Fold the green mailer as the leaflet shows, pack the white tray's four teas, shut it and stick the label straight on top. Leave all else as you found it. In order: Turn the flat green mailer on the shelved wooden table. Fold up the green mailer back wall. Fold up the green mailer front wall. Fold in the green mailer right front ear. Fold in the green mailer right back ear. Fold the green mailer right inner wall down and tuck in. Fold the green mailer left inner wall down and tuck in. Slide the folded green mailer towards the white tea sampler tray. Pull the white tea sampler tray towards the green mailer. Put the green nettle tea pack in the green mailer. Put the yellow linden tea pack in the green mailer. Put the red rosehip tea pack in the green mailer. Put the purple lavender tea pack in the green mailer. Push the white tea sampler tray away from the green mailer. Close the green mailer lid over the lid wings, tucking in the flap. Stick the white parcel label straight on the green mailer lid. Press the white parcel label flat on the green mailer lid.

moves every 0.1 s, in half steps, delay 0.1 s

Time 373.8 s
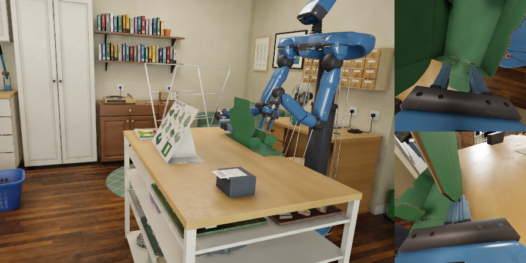C513 R566612726536531412407504464003e622578790 L606598686472596495589528535044e689585695

L499508492501502497500
L499522479502508493500
L496530476503508491500
L490528484504504488500
L483522493503502489500
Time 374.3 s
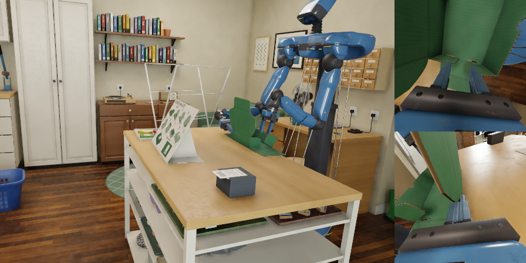C513 R566612726536531412407504464003e622578790 L605603682479598498593521532044e686585694

L478522492499500490500
L476524491499498492500
L478526492501500491500
L485526494502500493500
L493524498
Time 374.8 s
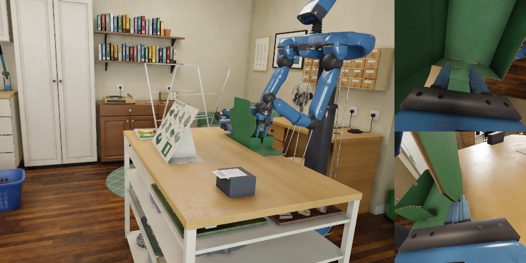C513 R566612726536531412407504463003e622578790 L599609680487599499594513532044e678583693

L500518500
L500518500
hold
hold
R497500499500500500540
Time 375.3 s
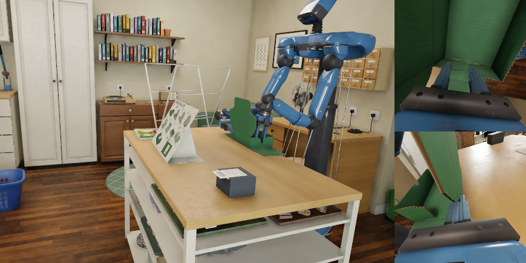C513 R566612726536531412407504464003e622578790 L599609680486599499594514532043e679583693

R497500499500500500540
R497500499500500500540
R497502499500500500540
R497502499500500500537
hold
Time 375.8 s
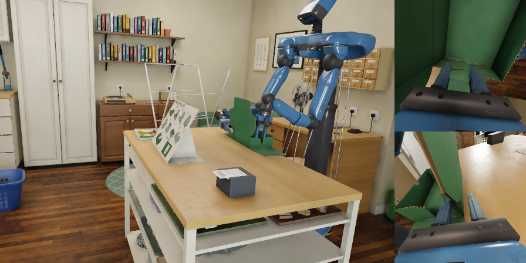C513 R566612727536531412407504464043e622578790 L598609680486599498594514532043e679583693

hold
hold
hold
hold
R496500514501502502500
R491498543504504505500
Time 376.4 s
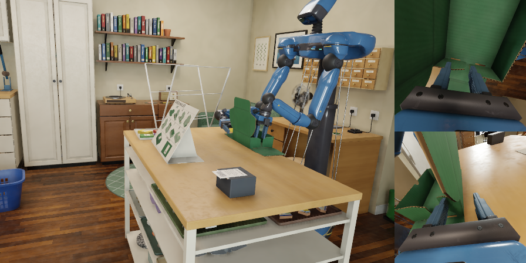C513 R566612727536531412407504464060e622578790 L598609680486599498594514532043e679583693

R492496564506506506500
R496496569508508506500
R514494573509512503500
R539488580511518501500
R560492583515520499500
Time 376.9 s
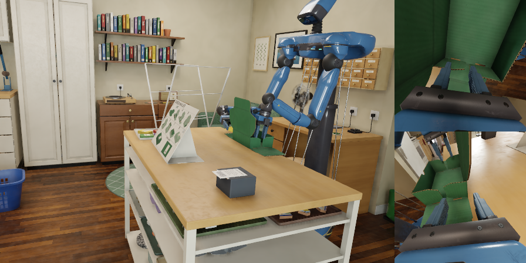C513 R569609748524540411403502475060e635583797 L598609680486599498594514532043e679583693

R568502585517520501500
R570516582522520501500
R568530578526518502500
R566540577528516503500
R566542577529516505500
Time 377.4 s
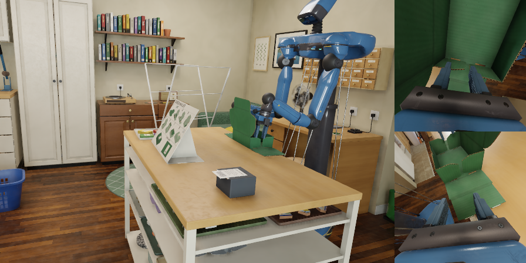C513 R587613770507556418400502493060e657586797 L598609680485599498594514532043e679583693

R555554562520510502500
R535574535499500498500
R516574503482496498500
R502556476475500500500
R499532458475504502500
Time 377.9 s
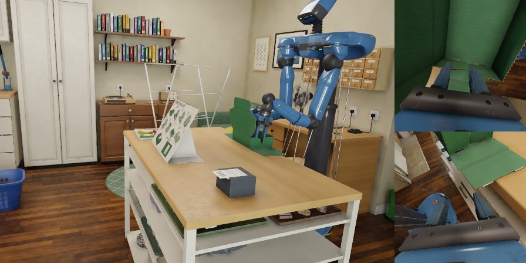C513 R598630780502557418400501498060e667585792 L598609680486599498594514532043e679583693

R498512450479504501500
R497502461485504501500 L501518497
R498500482
hold
hold
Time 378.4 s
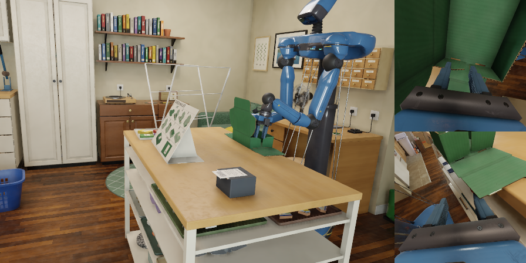C513 R598632771499545411400500501060e668585792 L598609680485599498594514532043e679583693

hold
hold
R497502497
R495502497
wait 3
R497474497503496503500
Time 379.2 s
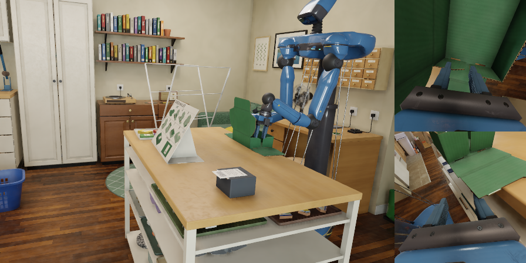C513 R597632771499545411400500501060e668585792 L598609680485599498594514532043e679583693

R496448499504492507500
R496444499508486512500
R493452498511480515500
R491462497515478518500
R489470497516478522500
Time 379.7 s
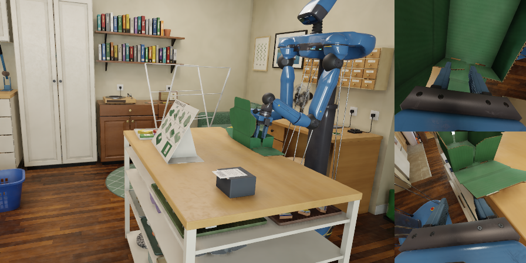C513 R597621771504551414401492490060e668585792 L599609680485599498594514532043e679583693

R490474495515480525500
R491476492515484527500
R491476492515482527500
R490476491515480525500
R489478487519480525500
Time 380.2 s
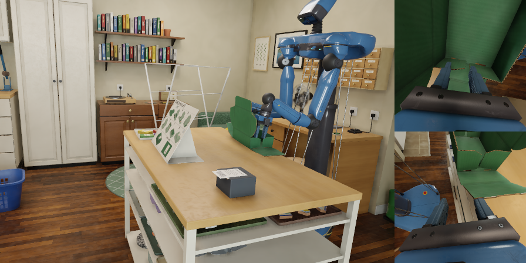C513 R595612770505566425411470467060e668585794 L598609680485599498594514532043e679583693

R491478486522480527500
R492478484519480525500
R491478480516478522500
R491478480514478523500
R491480480515480527500
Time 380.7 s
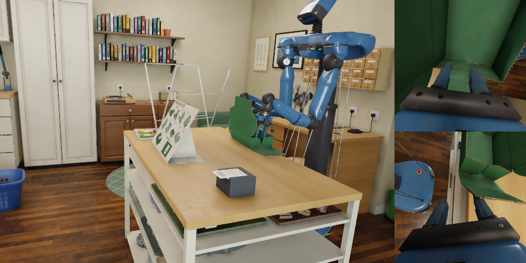C513 R593606766501579438428458445060e667586795 L598609680485599498594514532043e679583693

R492480477515478525500
R492480475514476523500
R491482473515476520500
R493484473515476520500
R492486471515476520500
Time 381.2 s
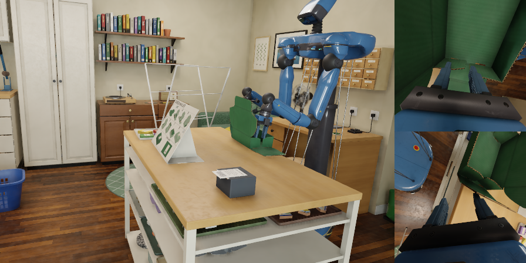C513 R591600760494586450453453425060e665586797 L598609680485599498594514532043e679583693

R492486471515476520500
R494488468515476520500
R493490466515476520500
R493490466522476520500
R493490466525478519500
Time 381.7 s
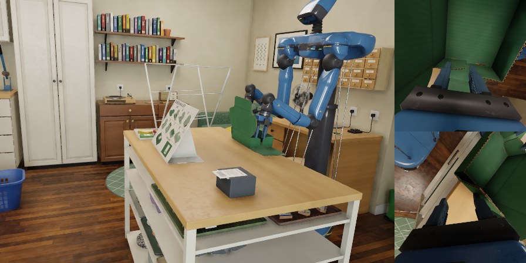C513 R590597753488591460479458411060e662586797 L598609680485599498594514532043e679583693

R492494465522478520500 L502518499
R492498463518476521500
R494504462518476517500
R492506465522476514500
R489508468523476511500
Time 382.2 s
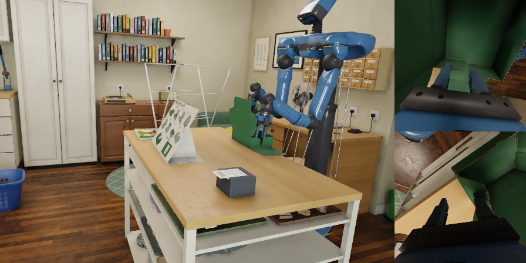C513 R589596743476594478510479403060e656586794 L598609680485599498594514532043e679583693

R490512470521476512500
R489518472519478513500
R489524474515480514500
R487540475509488508500
R489554479
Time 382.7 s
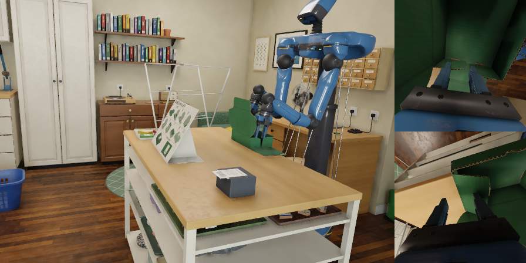C513 R587600736468594488532499405060e654586791 L598609680485599498594514532043e678583693

R490556482
R490554484501500497500
R494554494502500493500
R495556504503500491500
R496550506505500490500
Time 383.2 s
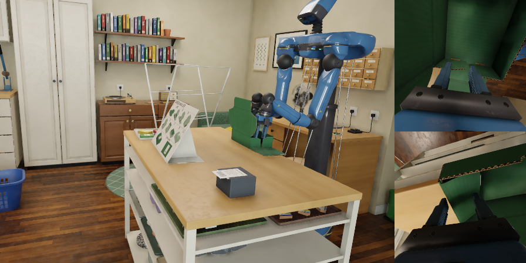C513 R585613732471595489532499405060e655586792 L598609680485599498594514532043e678583693

R497540503505500490500
R496524501502500493500
hold
hold
hold
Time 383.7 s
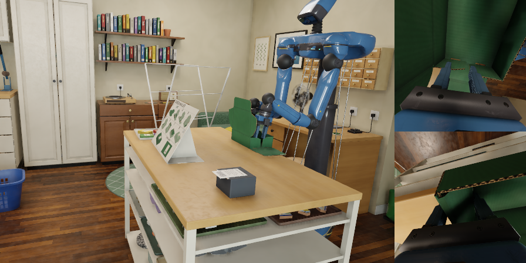C513 R585622733477597492532499405061e654586791 L598609680486599499594514532043e678583693

R493500504505498503460
R488500508509498503460
R484502510512498504460
R484502510511496503460
R489500506507498502460
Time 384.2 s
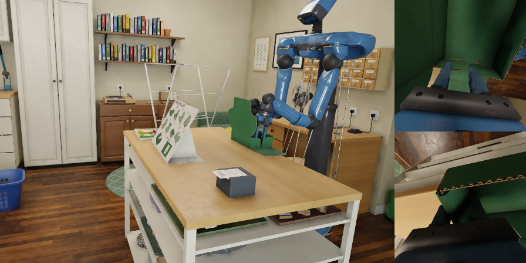C513 R582622735475597498535507406033e652585790 L598609680486599498594514532043e678583693

R497502503503500501490
R498508501507500502490
R497506499509502501493
R497504499507502502491
R499500498504500501477
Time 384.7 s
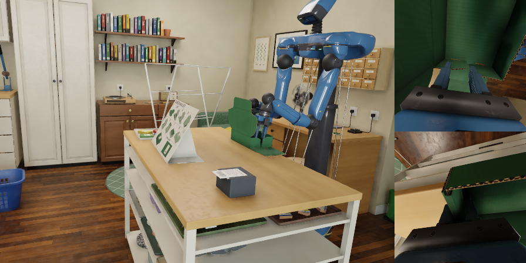C513 R582622736475597498535507407016e652585790 L598609680485599498594514532043e678583693

hold
R500504500504502501500
hold
hold
R498506501
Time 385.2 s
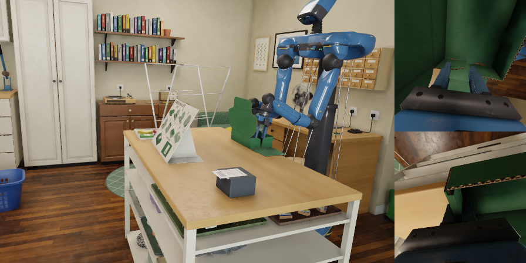C513 R582621735476597495536505407014e653586790 L598609680485599498594514532043e679583693

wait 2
R497512503509502503504
R497520503
R497522503
R497528503
R497534505
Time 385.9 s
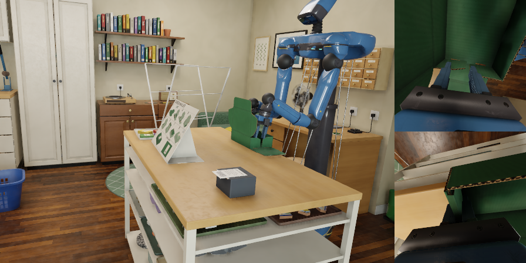C513 R582622735476597495536504407014e653585790 L598609680485599498594515532044e678583693

R496540506
R496542506
R497538505508504499504
R500530500501504496500
R501518496492504496500
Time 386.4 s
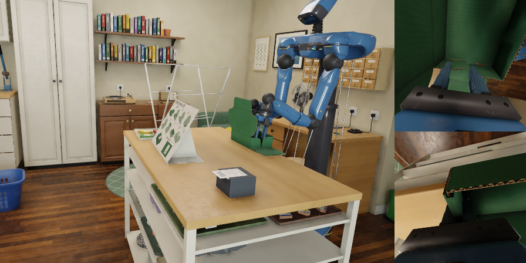C513 R582623735476597494536504407015e653586791 L598609680485599498594515532043e678583693

R501516496495502497500
R499516498497502499504
R499516498499502498500
hold
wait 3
R499516498499502498490 L511488494505498503517
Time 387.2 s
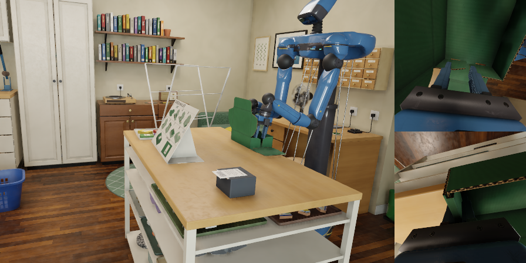C513 R582623735477597491536500407014e653586791 L598609680485599498594514532043e679583693

L523462488510496511500
L551466468529492518500
L578488451546486518500
L588502443553482518500
L587512444551480521500
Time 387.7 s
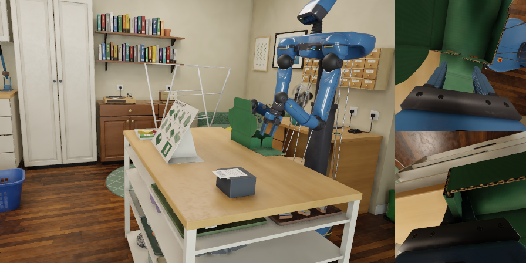C513 R582623735477597491536500407013e653586791 L612603672471593522588517544060e693586692

L583532447550478523500
L580548450547478526500
L578556451546478529500
L575564452546480529500
L557576462539488521500
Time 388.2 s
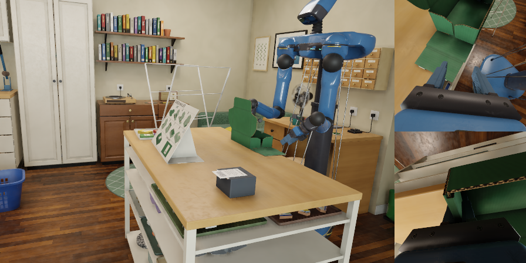C513 R582623735477597491535500407013e653586791 L634612659445568549575513565060e701586700

L535584478531498511500
L504574501520504502500
L482558521509508497500
L470532535505512496500
L468510536505512496500
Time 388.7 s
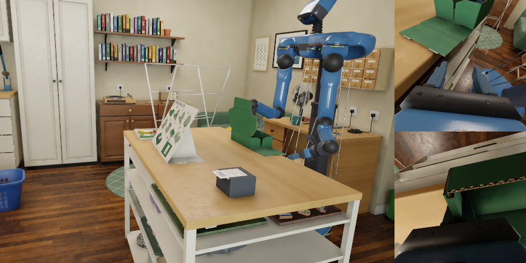C513 R582623735477597491535500406013e653586791 L640632657438546564573503568060e698586694

L480502522504506499500
L492502507502502499500
hold
hold
L499500498
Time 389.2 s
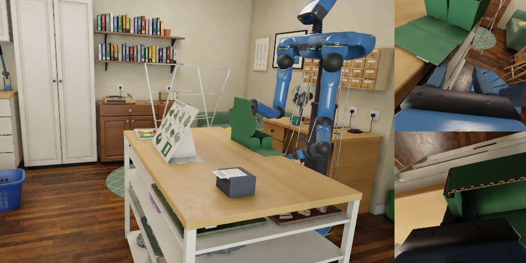C513 R582623735477597491535500406013e653586791 L636632661442545567576501565060e698586694

hold
L497486499498500501500
L497460497492502503500
L497446497484504503500
L495446497479508505500
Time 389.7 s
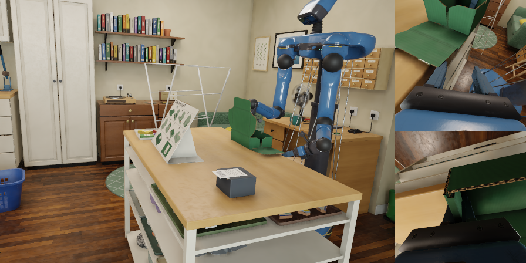C513 R582623735477597491535500406013e653586791 L636625661442549565577506564060e699586696

L493456498475512508500
L491468497472514510500
L490474495472516510500
L490476495472518510500
L491476497470518510500
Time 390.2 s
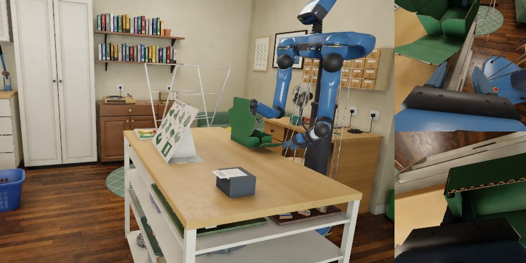C513 R582623735477597491534499406013e653586791 L634615660446561558583528548060e700586698

L488476502465518510500
L487476504463518508500
L487476504465516508500
L485476505468516506500
L484478508473520507500
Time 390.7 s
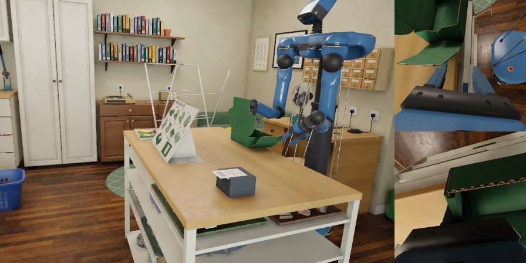C513 R582623735477597491534499406013e653586791 L632608661450575543586546520060e702586700

L482480508475524506500
L482480508475524506500
L480480511475524506500
L479480513475524506500
L479482513475524506500
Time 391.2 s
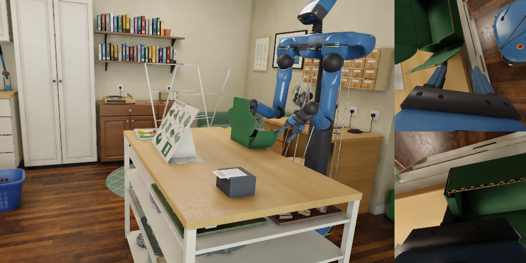C513 R582623735477597491534499406013e653586791 L628603664454581536585552491060e702586699

L477482514475524506500
L476484516476524504500
L477484518474524498500
L477486518472524497500
L475490519468524498500
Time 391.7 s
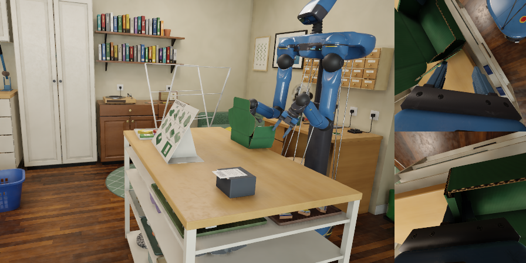C513 R582623735477597491534500406013e653586791 L621598669460589522577546455060e700586696

L473490522468526500500
L473490522473526501500
L473494522477526499500
L472496524478526497500
L472500524477524495500
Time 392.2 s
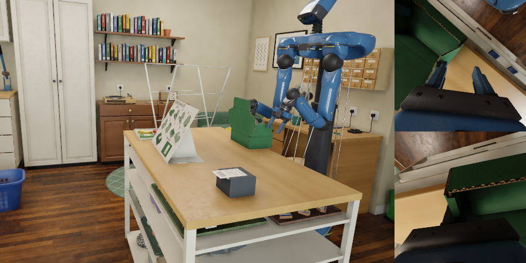C513 R582623735477597491534500406013e653586791 L615596675465593507562529427060e696586695

L472504522475524496500
L473508520475524496500
L474512517475524496500
L473516515476524498500
L475520513477522499500
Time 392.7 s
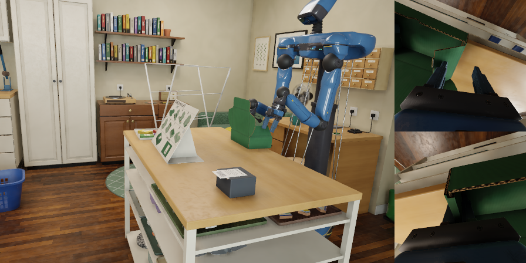C513 R582623735477597492534500406013e653586791 L608598680469595492544507410060e692586695

L476530510484516501500
L478548510
L479558507497500499500
L481556506499500498500
L486552503503500495500
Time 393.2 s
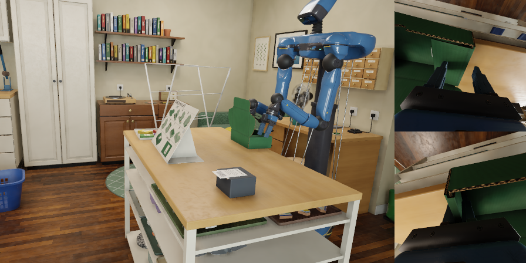C513 R582623735477597492534500406013e653586791 L602609683469594487537499407060e694586696

L496552495504500492500
L499550492503500491500
L500546494504500488500
L501532496503498491500
L501516497
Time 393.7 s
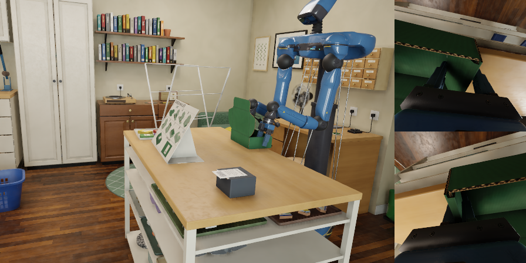C513 R582623735477597492534500406013e653586791 L602621682477597491537500407060e692586695

hold
hold
hold
R500516500500498500500 L496502495497502499460
L494502489493504498460
